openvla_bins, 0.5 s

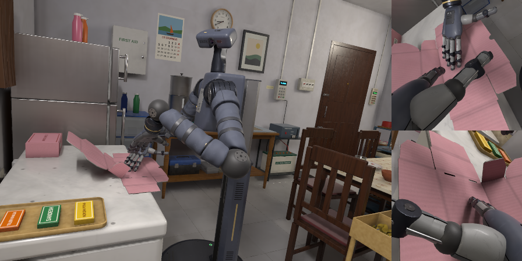R -267 189 1242, -12 98 17, -24 14 -96, 96, tips 122 1 32, 27 145 95, 4 157 98, -18 145 97, -39 125 83. L -178 115 959, -3 100 8, 57 8 -82, 63, tips 103 -70 64, 27 -144 97, 4 -153 102, -18 -144 97, -39 -118 91. Base. Camera 1281, 10 -98 -19

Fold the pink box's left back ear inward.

128 128 128 128 128 128 255 128 128 128 128 129 126 128 128 128 129 132 123 128 128 128 128 128 128 128 128 128 255 138 167 109 128 128 128 128 128 128 128 128 128 128 128 128 128 128 128
